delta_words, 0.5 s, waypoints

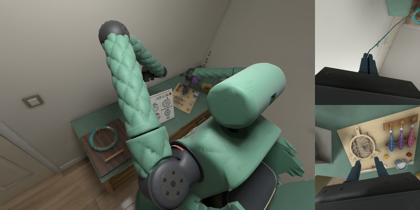R 432 960 1044, 0 100 -1, 48 1 88, 41. L -71 684 820, -96 29 -4, 9 17 -98, 2. Base. Camera 1130, 12 76 64, 99 -16 0

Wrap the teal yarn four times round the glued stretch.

R right 0 L right 31 up 43 away 52 tipnear 12 cw 15 tipleft 8 open 2 B500500500
